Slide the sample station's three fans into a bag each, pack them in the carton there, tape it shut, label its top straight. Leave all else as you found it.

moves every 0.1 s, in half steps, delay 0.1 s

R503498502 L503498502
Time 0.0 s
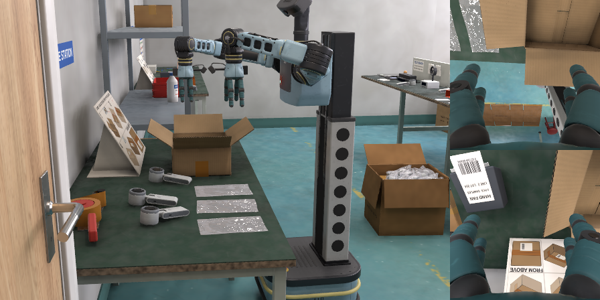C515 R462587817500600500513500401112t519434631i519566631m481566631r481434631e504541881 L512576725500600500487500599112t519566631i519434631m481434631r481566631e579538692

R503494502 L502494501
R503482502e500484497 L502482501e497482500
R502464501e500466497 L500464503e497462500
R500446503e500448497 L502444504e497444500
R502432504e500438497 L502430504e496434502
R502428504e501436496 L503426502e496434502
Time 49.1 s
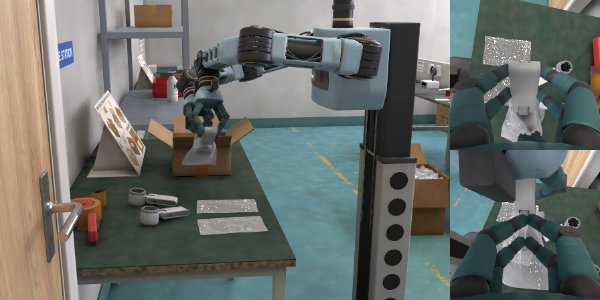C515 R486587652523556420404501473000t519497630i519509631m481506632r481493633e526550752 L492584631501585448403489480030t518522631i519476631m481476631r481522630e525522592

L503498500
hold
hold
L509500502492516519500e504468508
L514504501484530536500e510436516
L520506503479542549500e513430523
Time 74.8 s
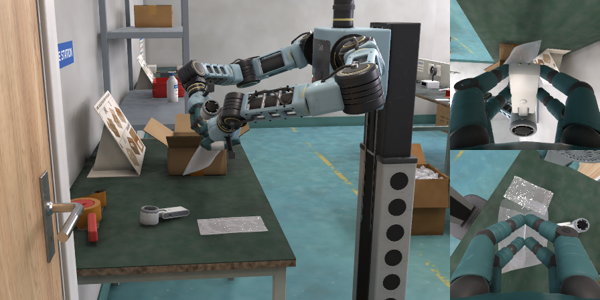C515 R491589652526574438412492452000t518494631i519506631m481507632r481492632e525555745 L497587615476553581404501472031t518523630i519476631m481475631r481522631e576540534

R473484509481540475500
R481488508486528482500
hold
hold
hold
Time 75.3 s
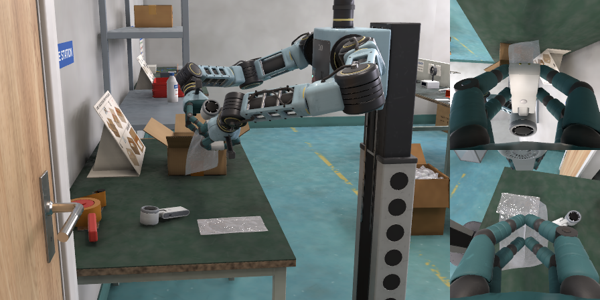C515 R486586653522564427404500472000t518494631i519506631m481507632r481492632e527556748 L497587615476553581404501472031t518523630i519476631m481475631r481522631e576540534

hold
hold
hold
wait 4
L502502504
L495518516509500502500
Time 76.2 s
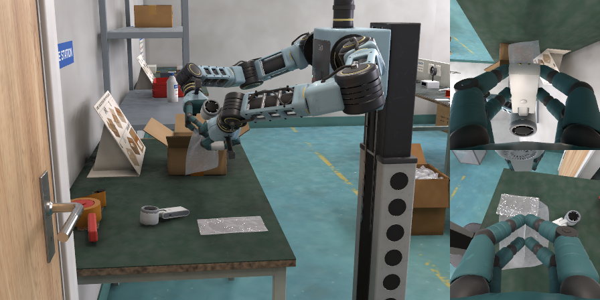C515 R486586653521564427404500472000t518494631i519506631m481507632r481492632e527557749 L497587615476553581404501472031t518523630i519476631m481475631r481522631e576540534

L489536530516500505500
L486550537523500506500
L487552536525500507500e489580524
L490550528e497582526
L495546522510498503500e504574524
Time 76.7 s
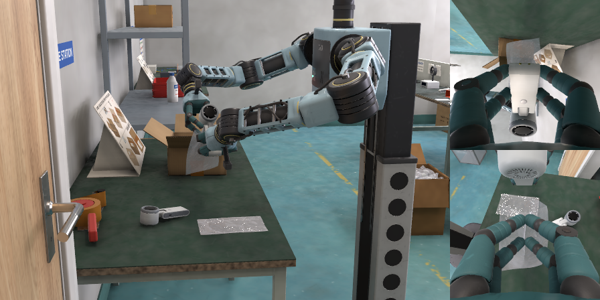C515 R486586653521564427404500472000t518494631i519506631m481507632r481492632e527557749 L495595621476542588404501473031t518523630i519476631m481475631r481522631e573551538

L499540514e502554520
L500538510e504544518
L499534507e504540518
L501534506e505540519
L502532504e506538518
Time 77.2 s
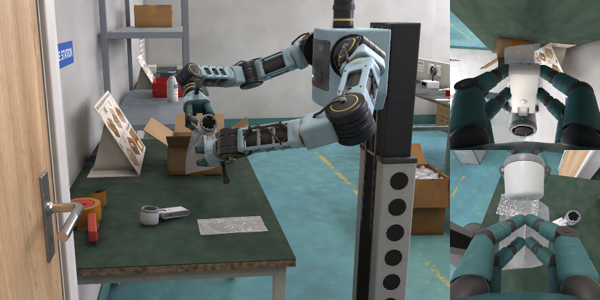C515 R486586653521564427404500472000t518494631i519506631m481507632r481492632e527556749 L494602623475540588404501472031t518523630i519476631m481475631r481522631e574560541

L503528500e509536517
L502524497e509532515
L504518495t500472489m500547469e508524512
L505510494491500498500e502504501
L505498491481500495500e493484492
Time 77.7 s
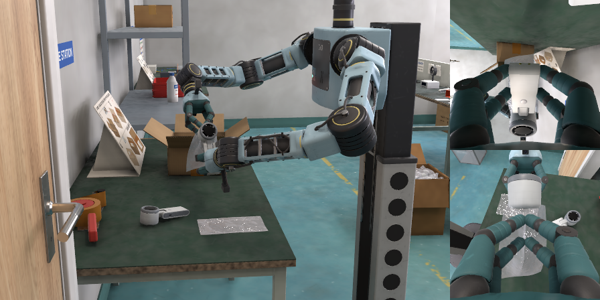C515 R486586653522564427404500472000t518494631i519506631m481507632r481492632e527556749 L494608623475540588404501472031t518523630i519476630m481475631r481522631e575565544

L506490489472500493500
L506484487468500492500
L507480485462500490500
L507476485456500488500
L507470488451500484500
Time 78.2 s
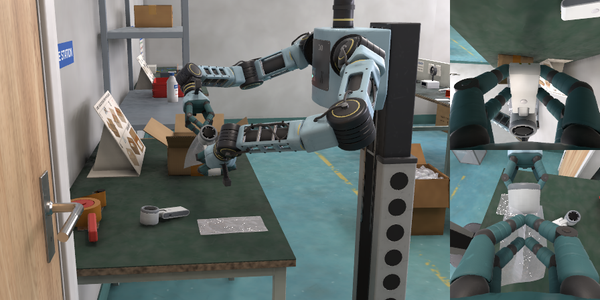C515 R486586653522564427404500472000t518494631i519506631m481507632r481492632e527556749 L495606620477558578404501472031t518523630i519476630m481475631r481522631e573558540

L504466488453500486500
L503472490465498490500
L502482494478498495500
hold
hold
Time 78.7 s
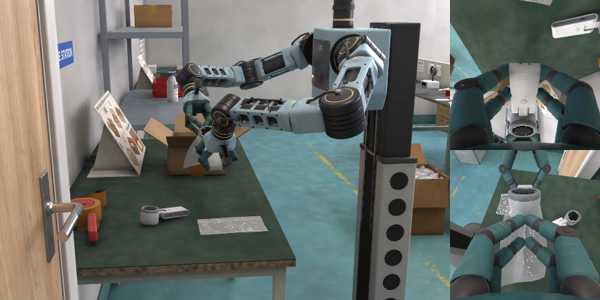C515 R486586653522564427404500472000t518494631i519506631m481507632r481492632e527556749 L496602618482577561404501471031t518523630i519476630m481475631r481522631e568554540

hold
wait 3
L502498504
hold
hold
hold
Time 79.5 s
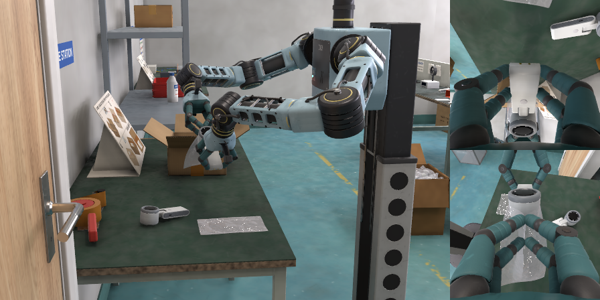C515 R486586653522564427404500472000t518494631i519506631m481507632r481492632e527556749 L496602618482578560404500471031t518523630i519476630m481475631r481522631e568554540

hold
L503486500484502495500
L504476498469502491500
L501464498454502487500
L501460498448500485500
L500456503446498485500
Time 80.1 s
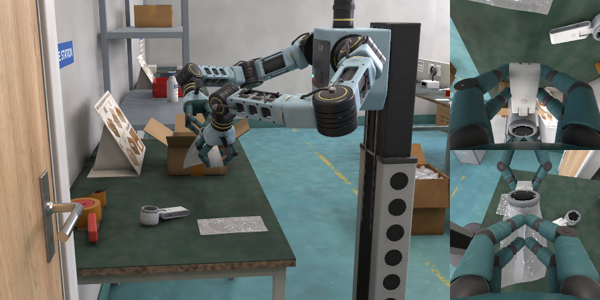C515 R486586653521564427404500472000t518494631i519506631m481507632r481492632e527556749 L496598617488589544404501472031t518523630i519476630m481475631r481522631e561553543

L500456503446498485500
L501456506444500487500
L499456507446500485500
R503498500502502501500 L499460512449500487500
L497464513454500487500e425468568
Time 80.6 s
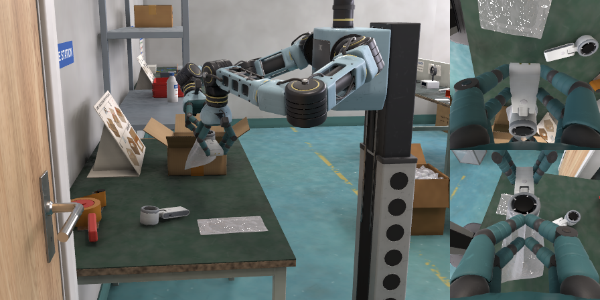C515 R486586653521564427404500472000t518494631i519506631m481507632r481492632e527556749 L496591617496599513404500471031t518523630i519476630m481476631r481522631e545549554

R503496500504500501500 L498470516457500489500e434458565
R502496501504500501500 L498472519460500489500e438450566
R502498501504500501500 L496474525460500489500e440446572
L495474529460500489500e444442578
L494476533460500489500e446440587
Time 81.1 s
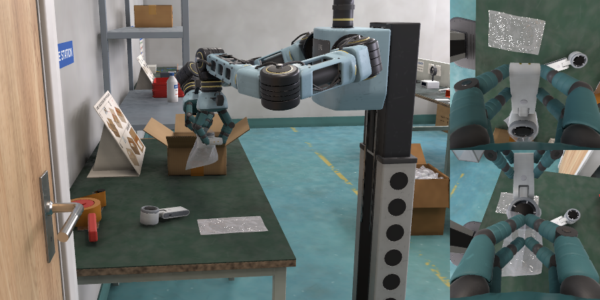C515 R486586653521566428404500473000t518494631i519506631m481507632r481492632e527556748 L495586620504599485404500471031t518523630i519476630m481476631r481522631e533539567

L493478535460500489500e454442591
R503498500496500499500 L490482535463500491500e461450591
R503500500491500498500 L491486534469500494500e470462586
R503502500487500497500 L492490532472502496500e478472579
R503502500487500497500 L495494529477504500500e484474569
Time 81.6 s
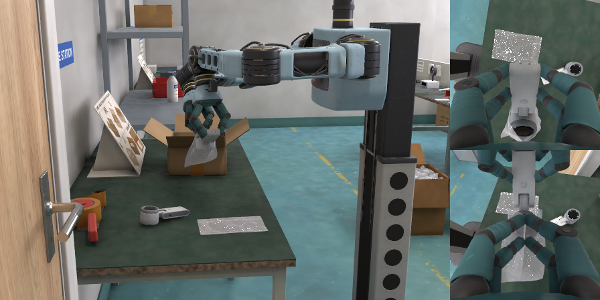C515 R486586653521565427404500473000t518494631i519506631m481507632r481492632e527557749 L493583627511591461404499471031t518523630i519476630m481476631r481522631e526530584

R503502500487500497500 L499498527479508507500e491472554
R504502498488500496500 L503502522484510513500e495468539
R504502498488500496500 L505506517488512516500e496470530
R502500497490500497500 L504506511490510513500e499476520
L503506505495508509500e499484514
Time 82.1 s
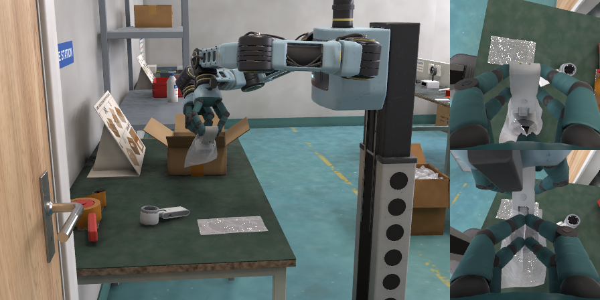C515 R486587653523557421404500472000t518494631i519506631m481507632r481492632e529559749 L492583631503586448403490478031t518523630i519476630m481476631r481522631e525525592

hold
L503500500500502503500
hold
hold
hold
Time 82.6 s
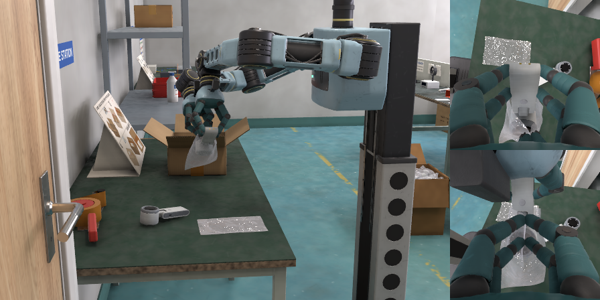C515 R486587652523556420404500472000t518494631i519506631m481507632r481492632e529560749 L492584632500585447403488480031t518523630i519476630m481476631r481522631e525523592

hold
L502498497
R504498498
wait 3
L510502500494514518500e503472502
L514506501486530534500e507442513
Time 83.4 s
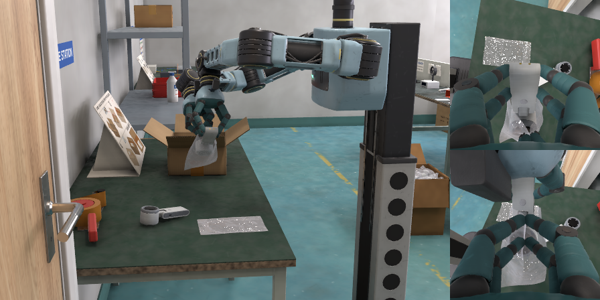C515 R486587652523556420404500472000t518494631i519507631m481507632r481492632e529560749 L493584631498585447403486481031t518523630i519476630m481476631r481522631e525523592

L520508501479542549500e509434520
L522508502478546554500
L522506502477548555500
L518506504475548554500
R502500497498500499500 L515502504467554548500
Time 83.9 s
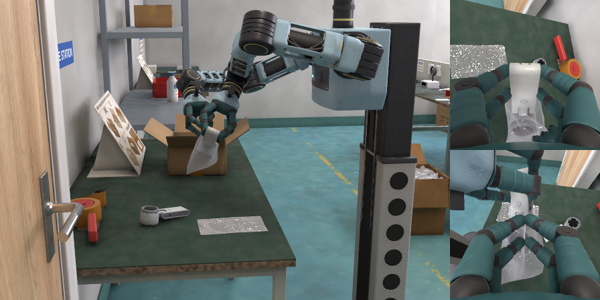C515 R486587652523556420404500472000t518494631i519506631m481507632r481492632e529560749 L495585632453567442414452515031t518523630i519476630m481476631r481522631e526513596

R501500498496500499500 L512500507456558539500
R503500500494502498500 L511494509447562535500
R503500500491502498500 L510492510443562534500
R504502498491500498500 L508490512440562534500t500468484i500545472m500547471r500455471
R502502497491500498500 L507490513440560531500e514502580
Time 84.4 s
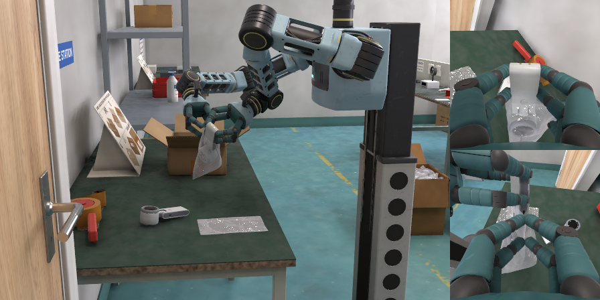C515 R486587652523552418404500473000t518494631i519506631m481507632r481492632e530561749 L495584634417531453444446563031t518523630i519476630m481476631r481522631e528510610

L503490515440554518500e516496566
L501490518438544504500e512498546
L497490523435538495500e507498521
L495490526436532490500e500502503
L495492526445528492500e496506492
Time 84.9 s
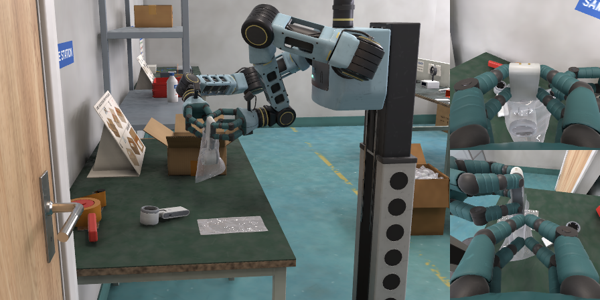C515 R486587652524550417404500473000t518494631i519506631m481507632r481492632e530562749 L495582639404511474472479594030t518523630i519476630m481475631r481522631e530510619

L495494522457522494500e494506488
L497496513472514496500e496506489
R503498500 L499498507
hold
hold
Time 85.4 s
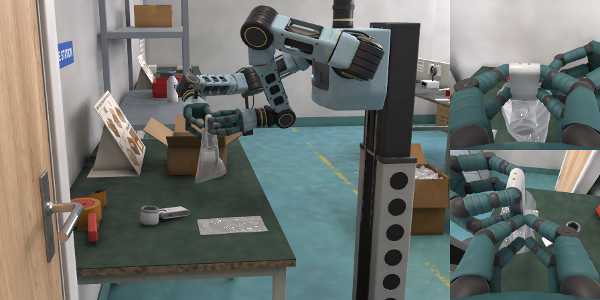C515 R486587652524550417404500473000t518494631i519506631m481507632r481492632e530562749 L494581642402509481481498598030t518523630i519476630m481475631r481522631e529511617

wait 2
Lm500546471
Lt500476490i500537481m500538480r500464480
Lt500493498i500515495m500516495r500486495
Lt500507501i500495500m500496500r500507500
Lt500509501i500492501m500492501r500510501
Lt500510501i500491501m500492501r500511501
Lt500505500i500492500m500493500r500511500
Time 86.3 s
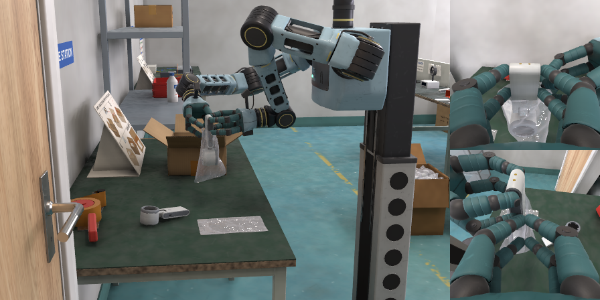C515 R486587652524550417404500473000t518494631i519506631m481507632r481492632e530562749 L494581642402509481481499598043t518530631i519471631m481471631r481525630e529511617

Li500497500m500498500r500512501
Lt500499500i500501500r500512501
Li500502500m500501500r500513501
Lr500513501
Lr500514501
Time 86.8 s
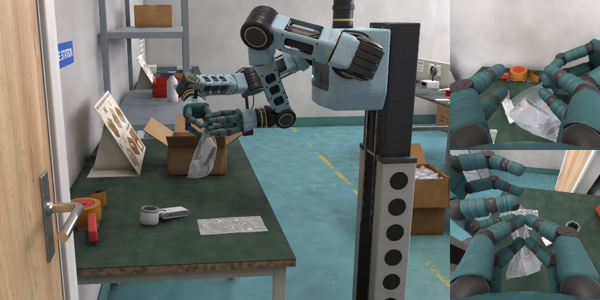C515 R486587653524550416404500473000t518494631i519507631m481507632r481492632e530562749 L494581642402510481481499598049t518532631i519467631m481467631r481528630e529511617

Lr500514501
Lr500515501
L501496498
Rt501513494 L501482488r500515501
L501464473r500515501
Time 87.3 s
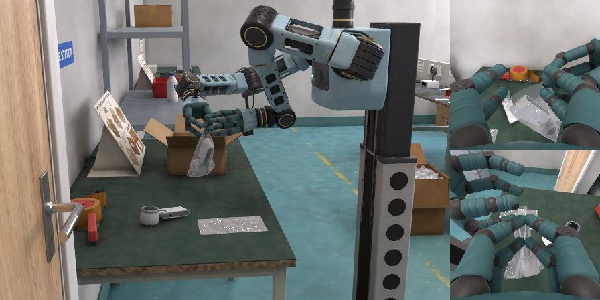C515 R486587653524550416404500473000t518494631i519507631m481507632r481492632e530562749 L494581642402510481481499598048t518532631i519468631m481467631r481530631e529510617

L494450452
L484448434r500512500
L467452413
L459458401500500500500r500494500e520444411
L465470419r500490500e515462423
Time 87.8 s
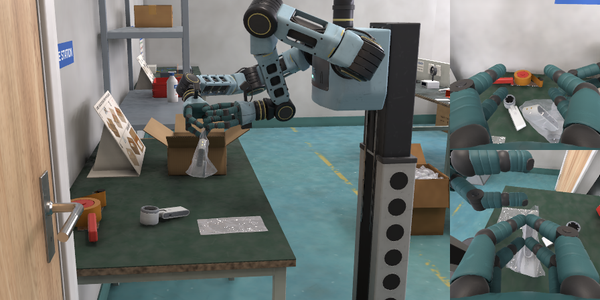C515 R486587652524550417404500473000t519495631i519507631m481507632r481492632e530562749 L489572629402510482481499598048t518532631i519468631m481467631r481543631e532499605

Lr500489500
hold
hold
hold
hold
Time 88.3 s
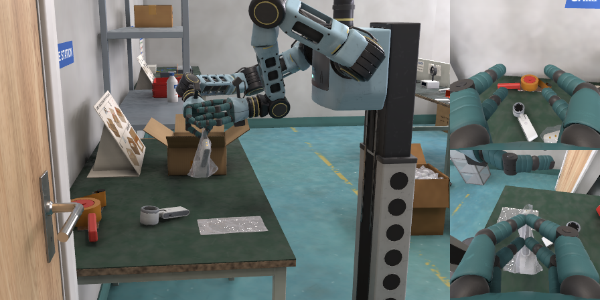C515 R486587652524550417404500473000t519495631i519507631m481507632r481492632e530562749 L487570622402510482482499598048t518532631i519468631m481467631r481533631e533496599

hold
hold
hold
hold
hold
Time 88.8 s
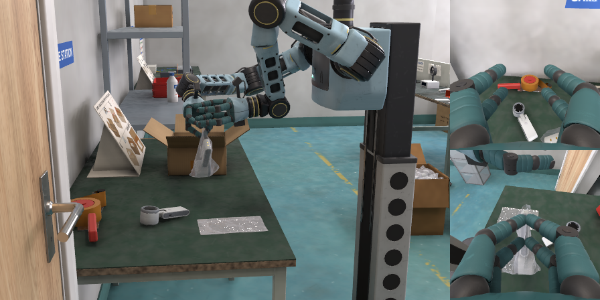C515 R486587652524550417404500473000t519495631i519507631m481507632r481492632e530562749 L487570622402510482481499598048t518532631i519468631m481467631r481532631e533496599

hold
hold
hold
hold
hold
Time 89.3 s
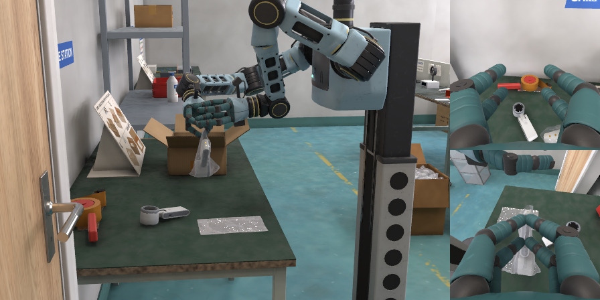C515 R486587652524550417404500473000t519495631i519507631m481507632r481492632e530562749 L487570623402510482481499598048t518532631i519468631m481467631r481532631e533496599

hold
hold
hold
hold
hold
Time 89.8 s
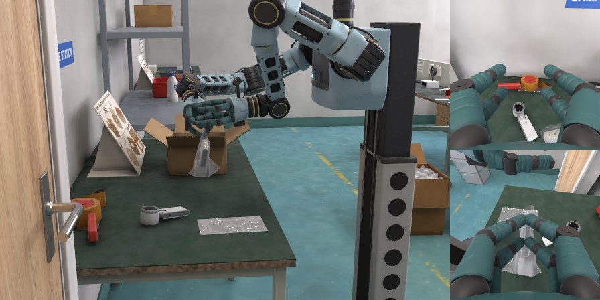C515 R486587652524550417404500473000t519495631i519507631m481507632r481492632e530562749 L487570623402510482481499598048t518532631i519468631m481467631r481532631e533496599

hold
R499482502498496499500
R495466503494492498500
R492454507492488497500
R494448511491486498500
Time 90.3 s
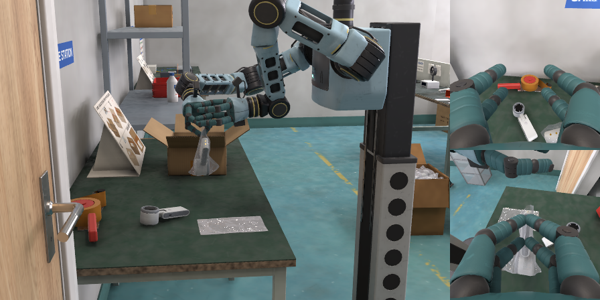C515 R486584653526548416404501470000t519495631i519507631m481507632r481492632e529561748 L487570623402510482481499598048t518532631i519468631m481467631r481532631e533496599

R494446518491486498500
R494446523491486498500
R496446528490484497500
R497446533492486497500
R498444544503492500500
